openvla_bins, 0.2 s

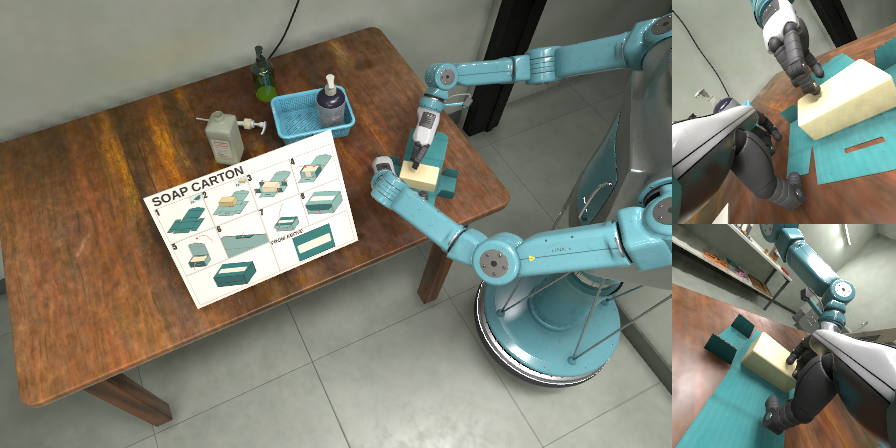R 226 -172 1324, -8 66 74, -40 66 -63, 37, tips 15 11 113, 15 83 113, 6 44 74. L 124 -111 1320, -1 33 94, 10 94 -33, 37, tips 15 -11 112, 15 -83 114, 6 -43 74. Base. Camera 1083, -1 -52 -86

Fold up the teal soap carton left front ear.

128 128 128 128 128 128 100 128 128 128 128 128 128 128 128 128 128 125 129 128 128 128 98 129 129 128 128 128 128 128 128 128 128 128 128
